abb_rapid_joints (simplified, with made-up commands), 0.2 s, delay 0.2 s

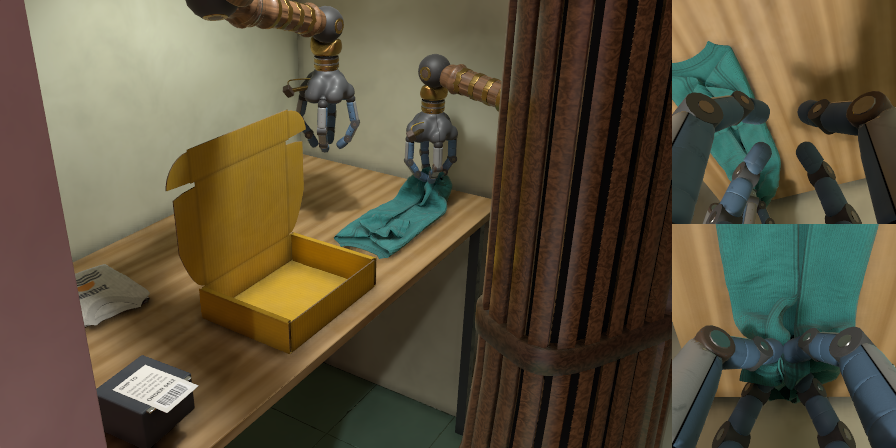R joints 35 19 -53 86 15 -97 35, 639 -191 86, 0 0 -100, 96 -30 0, 9, tips 0 -14 174, 13 -1 173, 0 14 173, -14 0 173. L joints 30 73 -107 88 73 -74 -63, 686 86 218, 0 0 -100, 60 80 0, 44, tips 0 32 179, 32 0 179, 0 -32 179, -31 0 179. Torso joints 594. Base. Camera -875 864 829, 80 -41 -43, -46 -89 -1
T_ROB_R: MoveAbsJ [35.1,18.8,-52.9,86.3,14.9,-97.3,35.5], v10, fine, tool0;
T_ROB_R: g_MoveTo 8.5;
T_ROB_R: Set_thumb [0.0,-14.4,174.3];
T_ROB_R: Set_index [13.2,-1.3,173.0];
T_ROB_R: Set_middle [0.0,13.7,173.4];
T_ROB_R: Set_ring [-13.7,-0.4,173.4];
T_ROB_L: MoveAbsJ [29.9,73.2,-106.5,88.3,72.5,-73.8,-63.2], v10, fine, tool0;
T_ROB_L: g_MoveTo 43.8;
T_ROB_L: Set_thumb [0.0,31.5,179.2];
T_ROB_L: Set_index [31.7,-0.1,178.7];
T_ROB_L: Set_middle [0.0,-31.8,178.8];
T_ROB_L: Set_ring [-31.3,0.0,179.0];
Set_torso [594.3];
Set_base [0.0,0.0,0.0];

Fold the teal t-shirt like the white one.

T_ROB_R: MoveAbsJ [34.7,18.3,-53.5,88.5,12.9,-98.7,36.9], v60, fine, tool0;
T_ROB_R: g_MoveTo 0.0;
T_ROB_R: Set_thumb [0.0,1.5,164.1];
T_ROB_R: Set_index [-10.8,-0.4,157.0];
T_ROB_R: Set_middle [0.0,-10.4,156.3];
T_ROB_R: Set_ring [10.2,-0.2,157.1];
T_ROB_L: g_MoveTo 44.2;
T_ROB_L: Set_thumb [0.0,31.7,179.5];
T_ROB_L: Set_index [32.2,-0.1,179.1];
T_ROB_L: Set_middle [0.0,-32.2,179.0];
T_ROB_L: Set_ring [-31.7,0.0,179.2];
Set_base [0.1,0.0,0.0];
